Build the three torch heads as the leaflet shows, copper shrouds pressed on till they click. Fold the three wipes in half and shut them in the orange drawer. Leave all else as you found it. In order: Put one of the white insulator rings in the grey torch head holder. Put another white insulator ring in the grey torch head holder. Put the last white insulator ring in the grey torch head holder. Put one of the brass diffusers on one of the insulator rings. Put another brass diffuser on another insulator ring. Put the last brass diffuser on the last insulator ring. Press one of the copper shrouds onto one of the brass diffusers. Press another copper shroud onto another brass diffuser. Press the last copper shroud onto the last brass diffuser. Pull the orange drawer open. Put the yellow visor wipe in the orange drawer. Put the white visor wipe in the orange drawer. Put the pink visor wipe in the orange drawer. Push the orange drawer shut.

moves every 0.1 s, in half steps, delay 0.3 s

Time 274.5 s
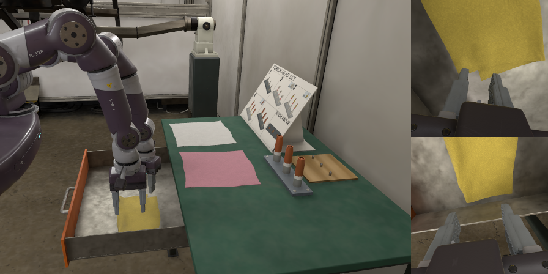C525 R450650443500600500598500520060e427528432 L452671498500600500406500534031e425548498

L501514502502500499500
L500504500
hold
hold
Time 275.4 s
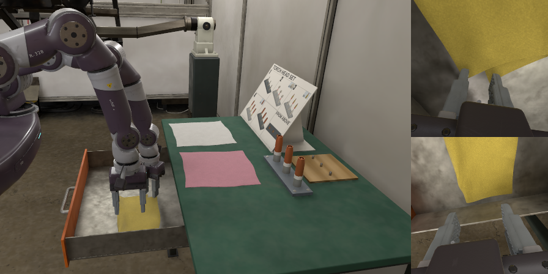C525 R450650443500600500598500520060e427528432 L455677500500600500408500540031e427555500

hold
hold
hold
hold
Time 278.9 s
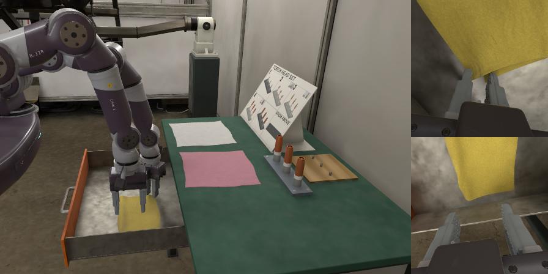C525 R450650443500600500598500520060e427528432 L456677500500600499409501540022e427556501

L490460497501476502500
L489452495501470502504
L490448492502468499500
L490452490500466500500
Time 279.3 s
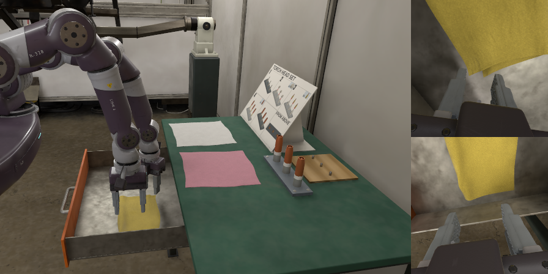C525 R450650443500600500598500520060e427528432 L455673500500600499406501535037e426551501

L491458487501466502500
L491460484501466502504
L493462483500468500500
L491464484500470500500
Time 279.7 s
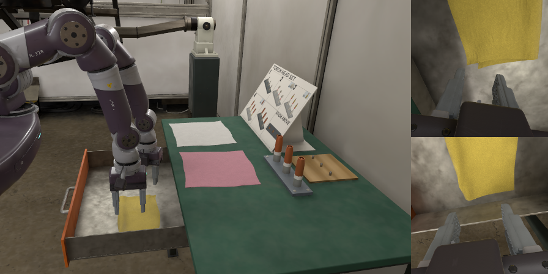C525 R450650443500600500598500520060e427528432 L453663499501600500401501512041e423542499

L492470486500476500500
L495478489498482501500
L497488495498490501500
hold
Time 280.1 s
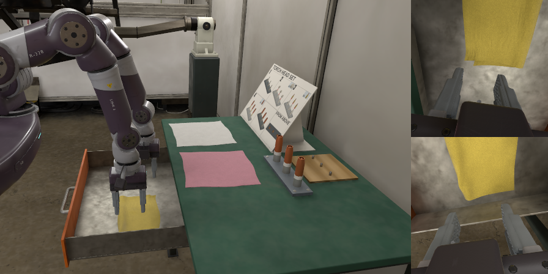C525 R450650443500600500598500520060e427528432 L452655496500600501401500489045e420535497

hold
R514490502500500500497 L508488501
R532478507 L517476503
R549466510500498500496 L525464504502498499500
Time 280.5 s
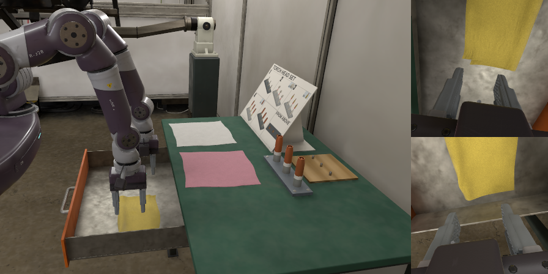C525 R450650443500600500598500520060e427528432 L451652494500600500402500480045e419533496

R561460514500498500492 L531458505
R566456515 L535452508
R566456515500498500495 L535452508500498500497
R566454515 L535452508
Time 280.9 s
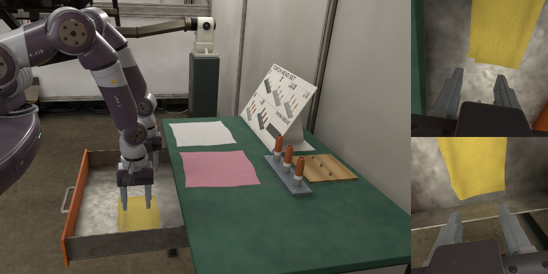C525 R456646444500600500598500520053e427527431 L455648495500600500402500479045e418531496

R564458514 L533456506
R552466512 L526464506
R535476508 L517474503500498500500
R517486503 L508486501
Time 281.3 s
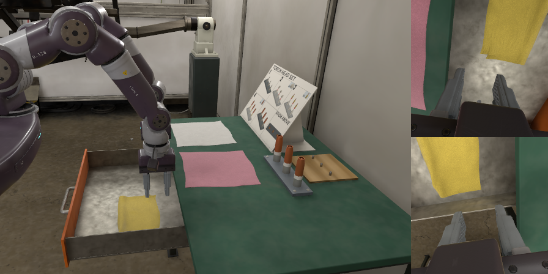C525 R471637447500600500598500522044e429527429 L462638496500600500402500478042e417528497

R506494501500498500497
R500498500500498500497
L497498500
hold
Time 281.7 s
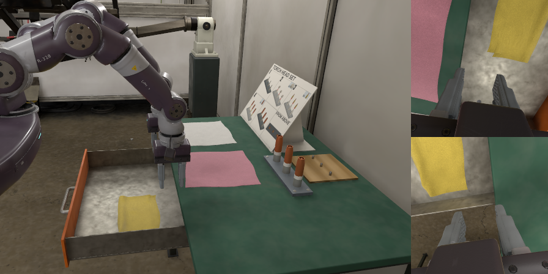C525 R479632449500600500598500522044e431528429 L467633497500600500403500478042e416527498

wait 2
R497498500 B502504500
B505511500
B509520500
B513529500
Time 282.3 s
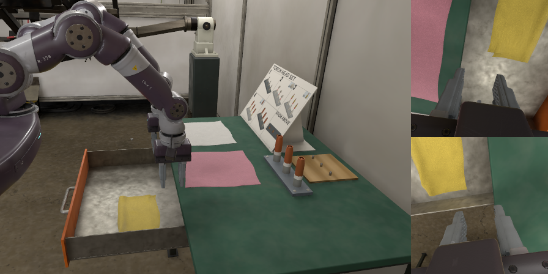C525 R479632449499600500597500523041e431529429 L467633497500600500403500478042e416527498

B517537500
B520543500
B523549500
B525555500
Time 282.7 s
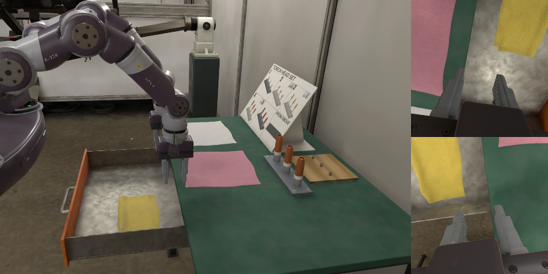C525 R481632457500600500597500523041e433529438 L469633505500600501403500478042e418527506

B527559501
B528561501
B529564500
B530566500
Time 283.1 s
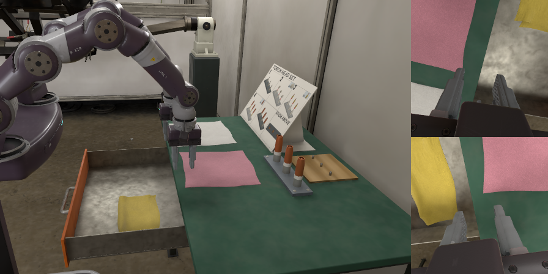C525 R487632479500600500597500523041e439529459 L474633526500600500403500478042e424527528

B530566500
B529563500
B528561500
B526558501
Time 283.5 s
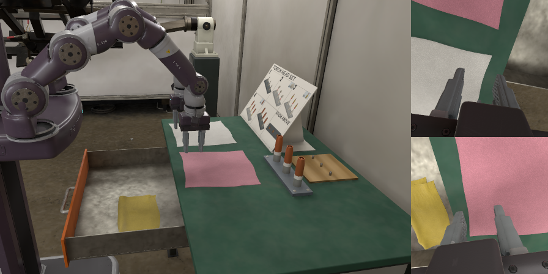C525 R494632508500600500597500523041e446529488 L481633555500600500403500477042e431527556

B524553501
B522547500
B519542500
B516535500
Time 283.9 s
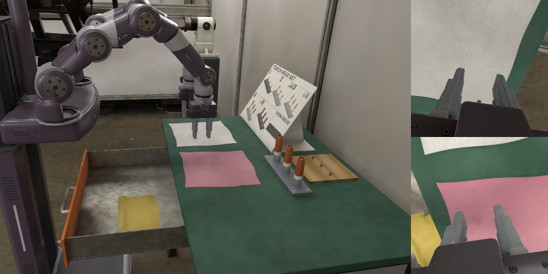C525 R500632536499600500597501523041e452529516 L488633584500600500403500477042e437527584

B512526500
B508518500
B504510500
R497498495
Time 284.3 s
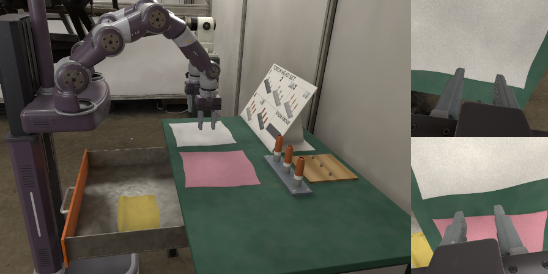C525 R505632556499600500597501523041e457528535 L493633603500600500403500477042e442526603

hold
hold
hold
hold
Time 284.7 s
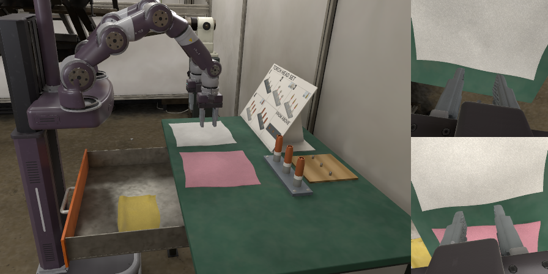C525 R506632561500600500597501523041e458528540 L494633609500600500403500477042e443526609

hold
hold
hold
R498512501 L498512501
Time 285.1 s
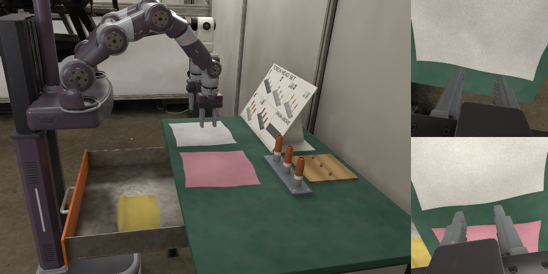C525 R506632560499600500597500523041e458529540 L494633608500600500403500477042e443527609

R497526502 L500526503
R498542504 L500542503
R498550504 L498552504
R497556502 L498556504
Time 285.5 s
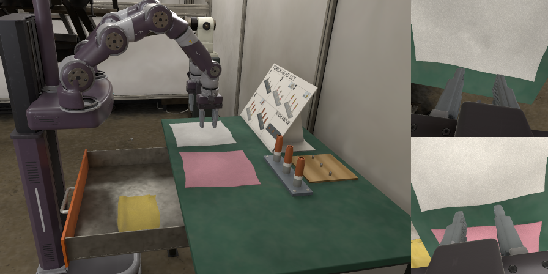C525 R506634561499600500597501523041e458529540 L494635608500600500403500477042e444527609

R497554502500502497500 L498554501
R498542501 L497544500
R497528500 L499530498
R497512500 L499514498
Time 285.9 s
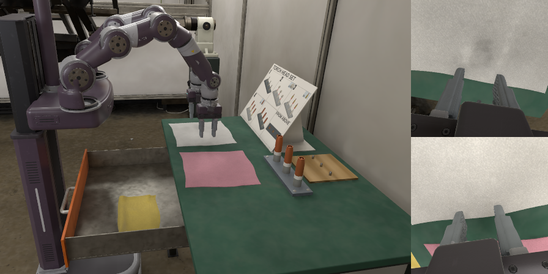C525 R506645561499600500597501523041e462536542 L494646609500600500403500477042e448534609

hold
hold
hold
R497500500 L498498501
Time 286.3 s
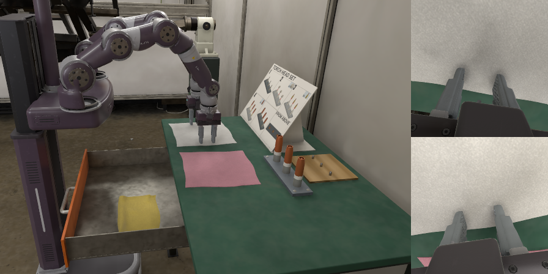C525 R506650562500600500598500522041e463541543 L494652609500600500403500477042e450539609

R499502498 L498502501
R499504498 L498504501
R497506500 L499504498
R497506500 L499504498
R497506500 L499506498
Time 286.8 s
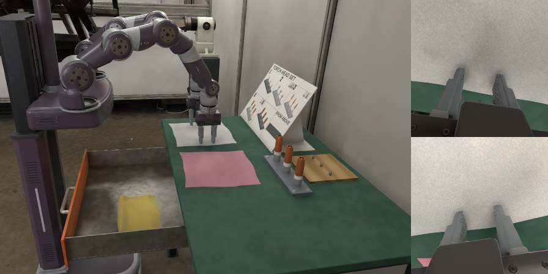C525 R506651562500600500598500522041e463541543 L494652609500600500403500477042e450539609

hold
hold
hold
hold
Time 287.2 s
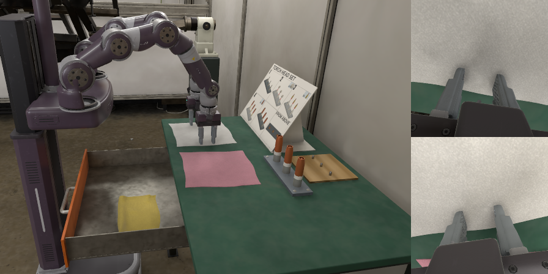C525 R506651562501600500598499522041e464541543 L494652609500600500403500477042e450540609

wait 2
L499504498
hold
R497504500
hold
R497504500501500502493 L499504498498502501492
hold
R497506500
L497506500
R497504500500500500493 L497506500500500500493
L497504500
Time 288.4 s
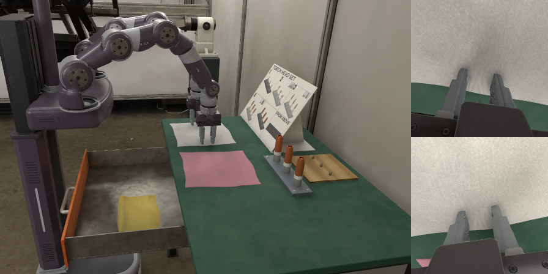C525 R506651562500600500598500522034e464542543 L494652609500600500402500478035e451540609

hold
R497506500 L497506500
R497506500498500501492 L497506500500500500492
hold
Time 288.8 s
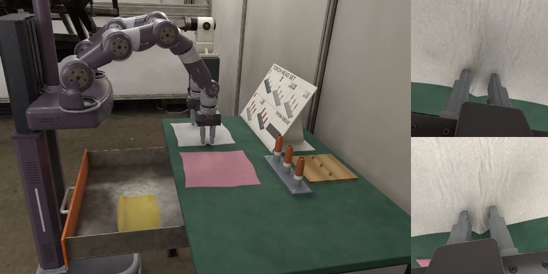C525 R506651562501600500598499522027e464542543 L494652609500600500402500478028e450540609

hold
L497504500
R494506499501498502493 L497504500498500501493
L497506500
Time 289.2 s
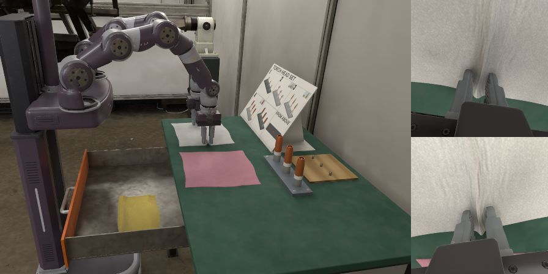C525 R506651562501600499598500522020e464542544 L494652609500600500402500478021e451540609

hold
hold
R494506499500500500495 L497504500500500500494
hold
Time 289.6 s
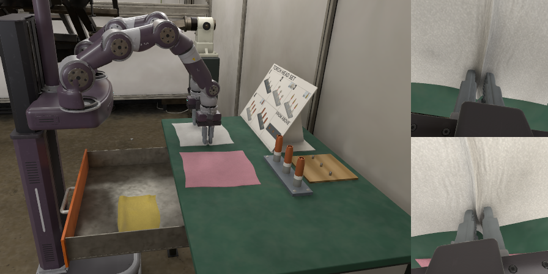C525 R506651562500600500597500523013e464542543 L494652609500600500402500478014e451540610

L497506500
hold
R496506498500500503495 L497506500500500500495
L497504500
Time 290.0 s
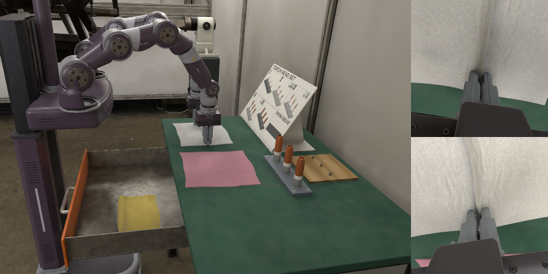C525 R506651562501600500597499523007e464541543 L494652609500600500402500478007e450540609

R497504500
L497506500
R497506500
hold
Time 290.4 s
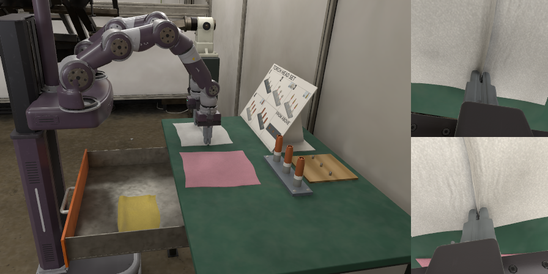C525 R506651562500600500597500523002e464542544 L494652609500600500402500478002e450540609

hold
R497500500 L497502500
R497496500 L497496500
R497488500 L496488501
R497478500 L496478501
R496470498 L497470500
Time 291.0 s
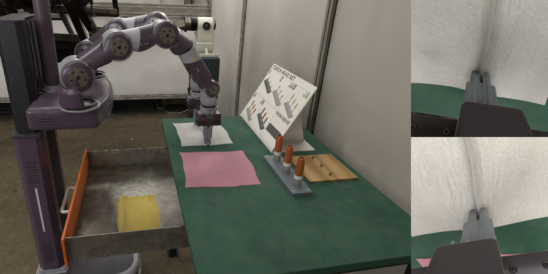C525 R506651562500600500597500523002e464542544 L494652609500600500402500478002e450540609

R496466498 L497466500
R499462498 L497462500
R500458500 L497458500
R500454500 L499456498
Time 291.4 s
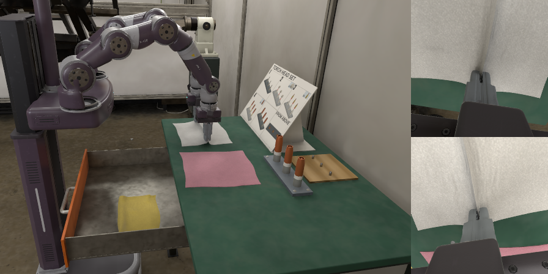C525 R506647562500600500597500523002e463539543 L494648609500600500402500478002e449537610

R497452500 L497454500
R497452500 L498452501
R497452500 L498450501
R499452498 L498452501
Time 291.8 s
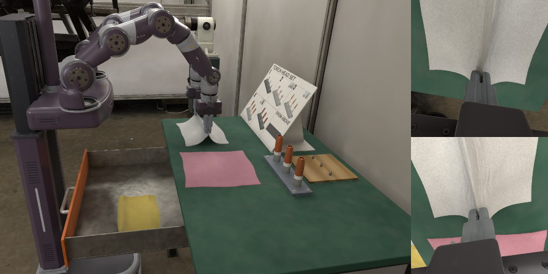C525 R506638562500600500597500523002e460533542 L494639609500600500402500478002e446531609

R499454498 L497452500
R499456498 L497456500
R499460498 L497460500
R497468500 L498468501
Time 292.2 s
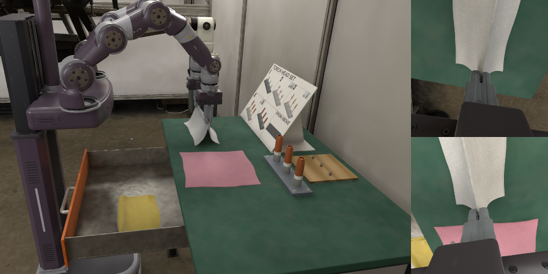C525 R506628562500600500597500523002e457527540 L494629609500600500402500478002e442525609

R497476500 L498476501
R498486501 L498486501
hold
R499498498
